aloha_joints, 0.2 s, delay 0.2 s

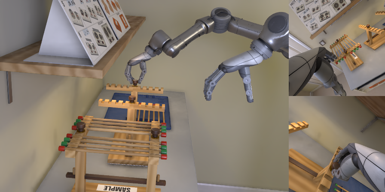R joints 99 47 -109 79 76 -42 65, 838 -198 309, -1 0 -100, 100 2 -1, 20, tips 16 33 134, 25 70 136, 6 70 135, -11 65 131. L joints 22 86 8 130 80 -89 46, 519 431 461, 0 0 -100, -100 0 0, 104, tips 9 10 133, 25 -112 135, 6 -113 135, -11 -113 131. Torso joints 891. Base. Camera 734 1394 755, 3 -95 -31, -100 -6 6
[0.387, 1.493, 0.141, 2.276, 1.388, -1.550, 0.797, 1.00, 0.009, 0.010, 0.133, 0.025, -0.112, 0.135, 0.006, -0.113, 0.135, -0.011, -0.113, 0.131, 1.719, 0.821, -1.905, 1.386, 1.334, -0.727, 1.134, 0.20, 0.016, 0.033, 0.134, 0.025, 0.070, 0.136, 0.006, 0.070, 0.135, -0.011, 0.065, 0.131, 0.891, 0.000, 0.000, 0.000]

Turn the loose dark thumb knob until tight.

[0.390, 1.494, 0.140, 2.275, 1.389, -1.550, 0.797, 1.00, 0.009, 0.010, 0.133, 0.025, -0.112, 0.135, 0.006, -0.113, 0.135, -0.011, -0.113, 0.131, 1.759, 0.620, -1.945, 1.228, 1.366, -1.208, 1.844, 0.06, 0.016, 0.048, 0.130, 0.023, 0.059, 0.133, 0.006, 0.064, 0.133, -0.011, 0.064, 0.131, 0.890, 0.000, 0.000, 0.000]
